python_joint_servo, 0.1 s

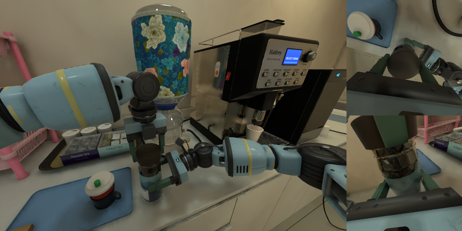R joints 112 47 -98 102 -12 32 -91, 509 -37 88, 1 98 -21, 100 -1 -1, 75. L joints 141 2 -94 69 113 -95 76, 513 -40 185, -1 0 -100, 15 -99 0, 76. Torso joints 392. Base. Head -17 22. Camera 208 -27 433, 89 -27 -38, -30 -96 0
right.servo_j([1.963, 0.816, -1.715, 1.782, -0.208, 0.566, -1.589])
right.gripper.move(0.075)
left.servo_j([2.465, 0.031, -1.639, 1.209, 1.977, -1.664, 1.330])
left.gripper.move(0.076)
torso.move(0.392)
base.move(0.000, 0.000, 0.000)
head.move(-0.300, 0.386)

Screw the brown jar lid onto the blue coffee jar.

right.servo_j([1.972, 0.817, -1.722, 1.786, -0.214, 0.563, -1.584])
right.gripper.move(0.065)
left.servo_j([2.463, 0.025, -1.638, 1.201, 1.976, -1.666, 1.319])
left.gripper.move(0.066)
